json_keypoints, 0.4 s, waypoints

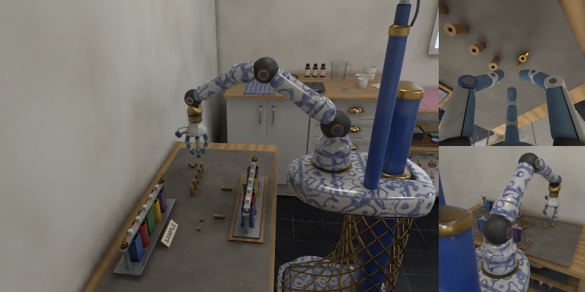R 620 -53 974, -1 0 -100, 30 -95 -1, 31, tips 0 -24 147, 20 11 146, -21 12 147. Base. Camera 271 1263 1681, 17 -88 -45, -98 -17 -4
{"arm": {"points": [621.9, -53.1, 1094.3, 612.6, -28.6, 974.4, 628.1, -77.1, 974.2], "thumb": [0.0, -23.6, 146.7], "index": [19.9, 11.3, 146.2], "middle": [-20.6, 11.9, 146.8]}, "base": [0.0, 0.0, 0.000]}

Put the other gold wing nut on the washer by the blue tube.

{"arm": {"points": [649.6, -60.8, 1071.1, 641.0, -37.0, 951.1, 657.0, -85.5, 951.2], "thumb": [0.0, -22.3, 146.6], "middle": [-20.2, 11.5, 146.8]}}
